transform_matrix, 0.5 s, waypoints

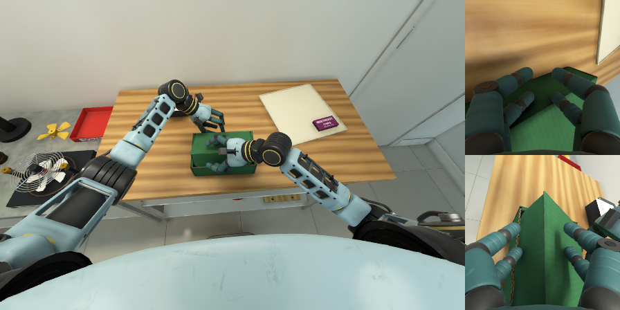R 403 32 129, 33 75 -57, 89 -4 46, 52, tips 18 -35 131, 19 34 131, -19 38 132, -19 -36 131. L 557 11 73, -4 -59 -81, -8 -80 59, 22, tips 19 19 131, 19 -19 131, -19 -19 131, -19 19 131. Base. Head -5 60. Camera 120 -6 616, 49 -4 -87, -9 -100 0
right matrix: -0.329 0.885 0.329 0.403 0.655 -0.036 0.755 0.032 0.680 0.464 -0.568 0.129; gripper: 0.052; thumb: 0.018 -0.035 0.131; index: 0.019 0.034 0.131; middle: -0.019 0.038 0.132; ring: -0.019 -0.036 0.131
left matrix: 0.996 -0.077 -0.037 0.557 -0.084 -0.804 -0.589 0.011 0.015 0.590 -0.807 0.073; gripper: 0.022; thumb: 0.019 0.019 0.131; index: 0.019 -0.019 0.131; middle: -0.019 -0.019 0.131; ring: -0.019 0.019 0.131
base: 0.000 0.000 0.000
head: -0.091 1.053

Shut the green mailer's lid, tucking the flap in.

right matrix: -0.304 0.902 0.308 0.386 0.652 -0.039 0.757 0.032 0.694 0.431 -0.577 0.122; gripper: 0.067; thumb: 0.018 -0.042 0.131; index: 0.019 0.043 0.131; middle: -0.019 0.043 0.131; ring: -0.019 -0.042 0.130
left matrix: 0.996 -0.077 -0.036 0.557 -0.084 -0.804 -0.589 0.011 0.016 0.590 -0.807 0.074; thumb: 0.019 0.018 0.131; index: 0.019 -0.020 0.131; ring: -0.019 0.019 0.130
